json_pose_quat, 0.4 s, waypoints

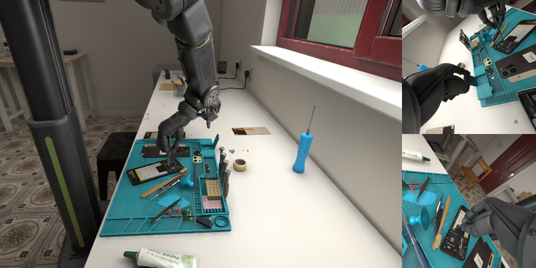R 260 -294 834, -8 3 -100, -98 -18 7, 0, tips 14 33 104, 20 45 105, 5 47 105, -9 36 48, -19 35 44. L 421 -119 842, -6 0 -100, -13 99 1, 0, tips 28 -65 79, 24 -89 104, 5 -33 54, -8 -32 49, -18 -31 46. Base. Camera 189 -866 1180, 25 86 -45, 96 -26 2
{"right": {"position": [0.260, -0.294, 0.834], "rotation": [0.014, 0.767, -0.640, -0.037], "gripper": 0.000, "thumb": [0.014, 0.033, 0.104], "index": [0.020, 0.045, 0.105], "middle": [0.005, 0.047, 0.105], "ring": [-0.009, 0.036, 0.048], "little": [-0.019, 0.035, 0.044]}, "left": {"position": [0.421, -0.119, 0.842], "rotation": [0.028, 0.063, -0.998, -0.004], "gripper": 0.000, "thumb": [0.028, -0.065, 0.079], "index": [0.024, -0.089, 0.104], "middle": [0.005, -0.033, 0.054], "ring": [-0.008, -0.032, 0.049], "little": [-0.018, -0.031, 0.046]}, "base": [0.000, 0.000, 0.000]}

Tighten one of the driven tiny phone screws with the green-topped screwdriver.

{"right": {"position": [0.260, -0.292, 0.833], "rotation": [0.021, 0.901, -0.433, -0.025], "thumb": [0.014, 0.040, 0.102], "index": [0.019, 0.040, 0.104], "middle": [0.005, 0.043, 0.104], "little": [-0.018, 0.035, 0.044]}, "left": {"rotation": [0.028, 0.063, -0.998, -0.003], "index": [0.024, -0.092, 0.102]}}
